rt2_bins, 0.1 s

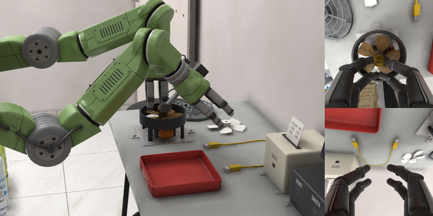R 685 -152 121, 69 6 -73, -8 100 0, 36, tips 18 -26 147, 18 26 146, -18 26 146, -18 -26 147. L 579 31 81, 0 0 -100, -18 -98 0, 17, tips 17 16 145, 18 -17 145, -18 -5 141, -18 5 141. Base. Camera 211 -1291 609, 26 90 -36, 96 -28 0

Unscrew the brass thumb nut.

0 128 128 128 128 128 128 181 128 128 128 128 128 128 128 128 128 128 128 128 128 126 128 128 128 157 251 128 128 128 128 128 128 128 128 128 128 128 128 128 128 128
